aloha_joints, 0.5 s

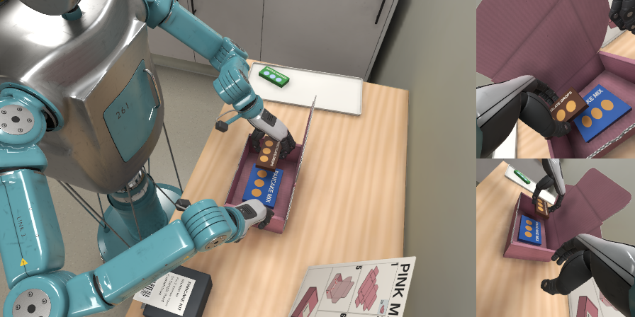R joints 58 52 -51 109 75 -65 -10, 491 -185 119, 1 1 -100, 56 83 1, 45, tips 15 17 124, 21 76 125, 4 77 125. L joints 53 16 -56 114 15 -104 60, 485 52 110, 2 2 -100, -100 0 -2, 48, tips 15 -14 124, 21 -77 125, 4 -78 125. Torso joints 302. Base. Camera 568 -504 848, -17 56 -81, 96 29 0
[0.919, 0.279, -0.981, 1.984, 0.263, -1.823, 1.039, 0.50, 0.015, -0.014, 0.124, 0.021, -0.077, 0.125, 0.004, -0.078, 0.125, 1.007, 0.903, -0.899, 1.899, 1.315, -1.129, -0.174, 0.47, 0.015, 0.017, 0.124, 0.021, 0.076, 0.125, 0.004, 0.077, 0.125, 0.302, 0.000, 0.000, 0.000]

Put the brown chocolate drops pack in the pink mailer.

[0.911, 0.175, -1.160, 1.777, 0.173, -1.678, 1.174, 0.35, 0.015, -0.024, 0.123, 0.020, -0.070, 0.124, 0.004, -0.075, 0.125, 1.006, 0.904, -0.898, 1.900, 1.315, -1.128, -0.174, 0.47, 0.015, 0.016, 0.124, 0.021, 0.076, 0.125, 0.004, 0.078, 0.125, 0.303, 0.000, 0.000, 0.000]
